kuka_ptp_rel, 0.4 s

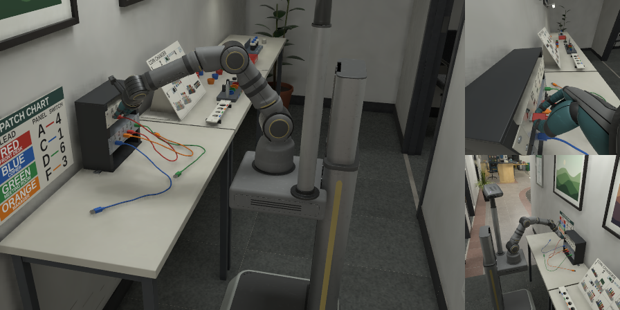R joints -18 26 2 87 127 -60 -13, 604 42 200, 73 1 -68, -21 -95 -24, 0, tips 11 32 103, 18 51 106, 6 38 53. Torso joints 493. Base. Camera -102 1437 797, 19 -88 -44, -98 -22 2

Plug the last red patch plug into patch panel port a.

PTP_REL {A1 0.11, A2 -1.50, A3 -0.02, A4 1.92, A5 -0.18, A6 0.44, A7 0.21}
GRIP(2.2)
SET_thumb({thumb_x -7.2, thumb_y -15.7, thumb_z 5.1})
SET_index({index_x 1.1, index_y 21.7, index_z 8.2})
